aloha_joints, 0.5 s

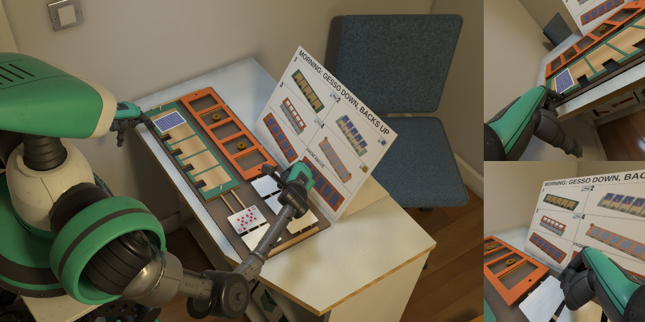R joints 37 15 -35 64 66 -32 1, 623 -19 828, 7 64 -77, 96 15 22, 0, tips 21 44 80, 17 47 124, 6 44 74, -10 40 66, -23 39 59. L joints 23 91 -64 112 6 -22 86, 398 407 796, 10 -1 -99, -99 -2 -10, 72, tips 15 12 123, 16 -105 124, 6 -44 74, -10 -41 66, -22 -39 60. Torso joints 299. Base. Camera -154 -789 2099, 42 52 -74, 78 -62 1
[0.403, 1.585, -1.116, 1.960, 0.106, -0.388, 1.500, 0.75, 0.015, 0.012, 0.123, 0.016, -0.105, 0.124, 0.006, -0.044, 0.074, -0.010, -0.041, 0.066, -0.022, -0.039, 0.060, 0.643, 0.270, -0.611, 1.125, 1.150, -0.554, 0.020, 0.00, 0.021, 0.044, 0.080, 0.017, 0.047, 0.124, 0.006, 0.044, 0.074, -0.010, 0.040, 0.066, -0.023, 0.039, 0.059, 0.299, 0.000, 0.000, 0.000]

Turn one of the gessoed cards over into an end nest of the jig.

[0.418, 1.584, -1.110, 1.997, 0.024, -0.426, 1.575, 0.75, 0.015, 0.012, 0.123, 0.016, -0.105, 0.123, 0.006, -0.044, 0.074, -0.010, -0.041, 0.066, -0.021, -0.039, 0.060, 0.644, 0.270, -0.611, 1.123, 1.151, -0.554, 0.019, 0.00, 0.022, 0.044, 0.081, 0.017, 0.048, 0.125, 0.006, 0.044, 0.074, -0.010, 0.040, 0.066, -0.022, 0.038, 0.059, 0.299, 0.000, 0.000, 0.001]
